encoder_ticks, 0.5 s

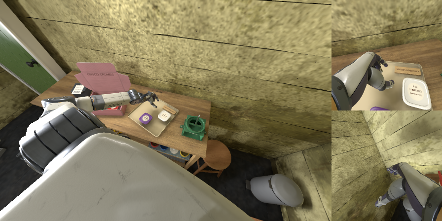R joints -35 7 65 138 74 -41 32, 327 -483 397, 87 32 -36, 44 -83 33, 96, tips 15 -12 123, 21 106 124, 4 106 125, -13 107 122, -28 104 102. L joints -2 65 -26 95 41 -22 68, 505 409 99, 22 -45 -87, -90 -44 0, 31, tips 15 -15 124, 15 -78 125, 6 -44 74, -10 -40 66, -21 -39 59. Torso joints 902. Base. Head 36 54. Camera 109 42 753, 47 34 -81, 58 -81 0
1652,2133,2786,3615,2895,1579,2414,96,15,-12,123,21,106,124,4,106,125,-13,107,122,-28,104,102,2020,2785,1748,3128,2509,1800,2825,31,15,-15,124,15,-78,125,6,-44,74,-10,-40,66,-21,-39,59,902,0,0,2048,2452,2668

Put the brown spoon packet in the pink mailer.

1651,2133,2788,3616,2897,1578,2415,96,15,-12,123,21,106,124,4,106,125,-13,107,122,-28,104,102,2322,2705,1495,2962,3076,1763,2122,30,15,-16,124,15,-78,125,6,-43,74,-10,-40,65,-21,-39,60,901,0,0,2048,2452,2668
